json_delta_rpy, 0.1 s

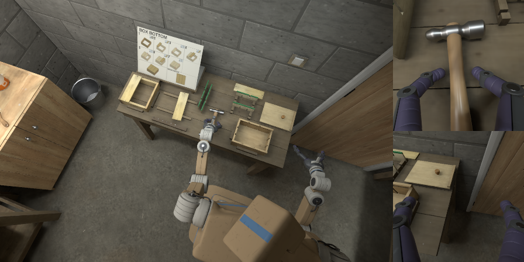R 519 -217 205, 81 12 -57, 15 -99 0, 126, tips 0 -74 146, 0 74 146. L 570 331 15, 67 0 -74, 0 -100 0, 41, tips 0 29 146, 0 -28 146. Base. Camera 50 245 1385, 29 12 -95, 35 -94 -1

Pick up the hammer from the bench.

{"left": {"position": {"x": -0.2, "y": 0.4, "z": 0.6}, "grip": 0.31, "thumb": {"thumb_x": 0.0, "thumb_y": -2.5, "thumb_z": 0.0}, "index": {"index_x": 0.0, "index_y": 2.5, "index_z": 0.0}}}
